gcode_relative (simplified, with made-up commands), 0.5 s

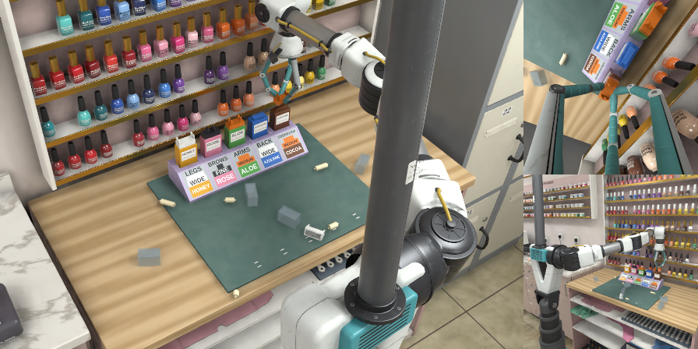R 756 -428 167, 2 1 -100, 100 -4 2, 12, tips 0 -19 197, 4 8 195, -3 8 194. Base. Camera -329 477 1192, 58 -45 -68, -59 -81 4

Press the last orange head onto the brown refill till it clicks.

G91 G1 X1.3 Y0.0 Z-0.2 A0.0 B0.0 C0.0 S45.4
